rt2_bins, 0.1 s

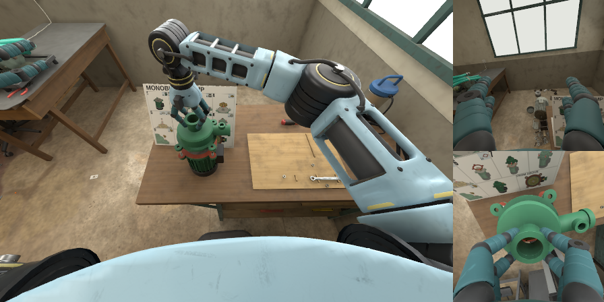R 480 79 309, -1 -1 -100, -30 -95 2, 28, tips 19 -20 130, 19 24 131, -19 24 131, -19 -21 130. L 478 426 527, 100 4 -7, 3 -99 -14, 112, tips 19 66 131, 19 -66 131, -19 -66 131, -19 66 131. Base. Camera 125 -3 675, 53 -4 -85, -8 -100 0

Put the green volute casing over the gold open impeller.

0 128 128 125 128 128 128 224 128 128 128 128 128 128 128 128 128 128 128 128 128 128 128 128 128 128 0 128 128 128 128 128 128 128 128 128 128 128 128 128 128 128
